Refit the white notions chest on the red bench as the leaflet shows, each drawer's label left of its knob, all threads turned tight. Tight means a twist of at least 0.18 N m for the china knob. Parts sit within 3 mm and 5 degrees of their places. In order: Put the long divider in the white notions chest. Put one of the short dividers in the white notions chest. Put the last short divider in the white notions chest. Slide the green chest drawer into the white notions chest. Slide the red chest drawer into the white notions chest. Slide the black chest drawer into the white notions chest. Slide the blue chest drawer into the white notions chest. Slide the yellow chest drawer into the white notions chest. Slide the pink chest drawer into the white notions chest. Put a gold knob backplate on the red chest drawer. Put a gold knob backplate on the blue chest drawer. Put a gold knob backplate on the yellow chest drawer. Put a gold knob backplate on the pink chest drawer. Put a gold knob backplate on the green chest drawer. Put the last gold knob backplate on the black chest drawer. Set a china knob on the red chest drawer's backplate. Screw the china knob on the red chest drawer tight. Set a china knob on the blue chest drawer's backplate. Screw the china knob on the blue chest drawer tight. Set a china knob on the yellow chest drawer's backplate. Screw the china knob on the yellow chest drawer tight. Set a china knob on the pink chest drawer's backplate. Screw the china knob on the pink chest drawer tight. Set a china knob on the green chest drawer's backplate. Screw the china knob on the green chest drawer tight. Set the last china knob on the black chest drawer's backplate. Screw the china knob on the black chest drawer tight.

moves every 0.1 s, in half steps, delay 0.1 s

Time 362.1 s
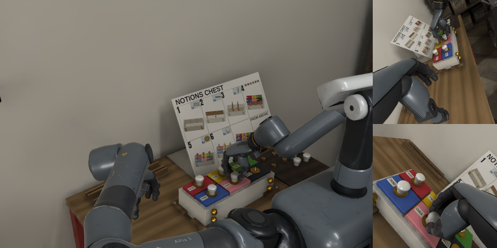C530 R536705523500600501428499569021t516528623i525565625m506566625r487542556e638622513 L468683459500600500455500411066t517494624i527412625m506412625r487460567e467625351

R500502502500596500500e415498517
R500502502500596498500
R500502500500598498500e400496505
R500502500502598498500
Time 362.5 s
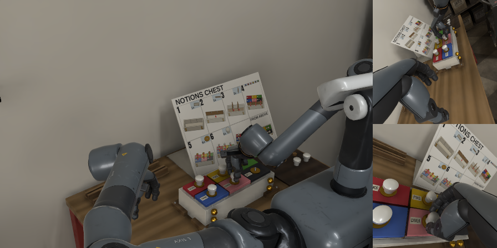C530 R535705523499600501493499600021t517528623i525565625m506566625r487542556e622622517 L468683459500600500455500411066t517494624i527412625m506412625r487460567e467625351

R502500500502596500500
R502500500500590500500e432512496
R500502500500558500500
R500502498500522500500
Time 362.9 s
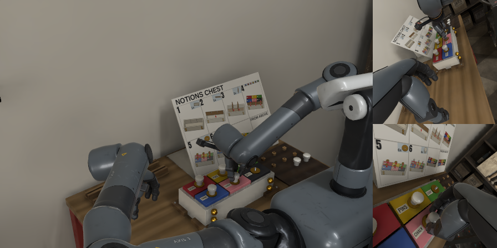C530 R535705524499600502558499582021t516528623i525564625m506566625r487542556e604624517 L468683459500600500455500411066t517494624i527412625m506412625r487460567e467625351

hold
hold
R500500500498492500500t502507499m500496499r500501500
R500500500498480500500t501502500i500498500m500499500
